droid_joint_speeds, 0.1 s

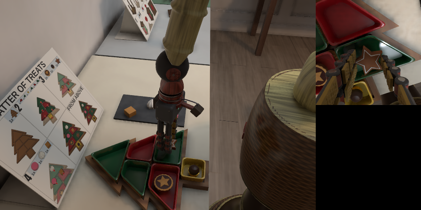R joints -22 21 32 115 -3 12 29, 412 156 857, 0 -1 -100, -7 -100 1, 44. Torso joints 292. Camera 226 685 1481, 30 -70 -65, -92 -40 1

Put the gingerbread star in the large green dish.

[-0.03, 0.02, 0.03, 0.00, -0.01, -0.05, 0.04, 0.69, 0.000]
